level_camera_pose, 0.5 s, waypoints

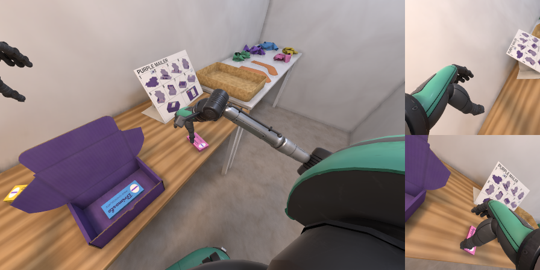R -54 397 412, -10 99 6, -66 -11 74, 83, tips 15 -3 125, 21 95 127, 4 96 125, -12 96 122, -27 96 106. L -428 173 345, -12 87 48, 19 50 -85, 80, tips 15 1 124, 21 -94 125, 4 -94 125, -13 -95 122, -28 -95 107. Base. Head -28 40. Camera 554, 3 71 71, 100 -4 0
R486599353490599506434489574083t500500500i500500500m500500500r500500500l500500500 L393543336488587548519550415080t500500500i500500500m500500500r500500500l500500500 B500500500 E500500

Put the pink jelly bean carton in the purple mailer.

R491605361490599510488489599082t500501499i500504498r500499500l500501500 Lt500501500l500499500
